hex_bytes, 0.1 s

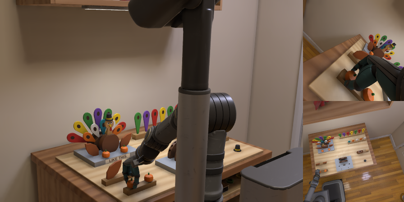R -58 539 1081, -2 100 3, -65 -3 76, 16, tips 13 19 105, 13 58 105, 5 37 55. Base. Camera 1464, 0 23 97, 100 -2 0

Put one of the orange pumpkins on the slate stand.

7FF8037B4800800800FCA800800800800800800800800800800800800
